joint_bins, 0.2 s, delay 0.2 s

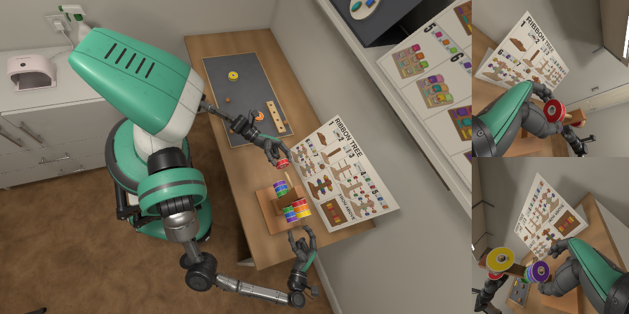R joints 10 44 26 74 124 -85 17, 466 -416 927, -2 100 4, 98 3 -20, 61, tips 15 9 124, 23 85 125, 6 85 125, -10 40 66, -22 39 59. L joints 44 21 -52 121 19 -38 122, 463 -161 1030, 0 -100 2, -98 0 20, 47, tips 15 -16 124, 24 -77 125, 6 -78 125, -10 -43 56, -22 -42 51. Torso joints 201. Base. Camera 100 -411 1783, 24 37 -90, 95 -30 13

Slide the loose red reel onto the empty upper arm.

128 128 128 128 128 128 128 163 128 128 128 128 128 128 128 128 128 128 128 128 128 128 128 128 127 128 128 127 128 128 84 128 128 128 128 128 128 128 128 128 128 128 128 128 128 128 128 128 128 128
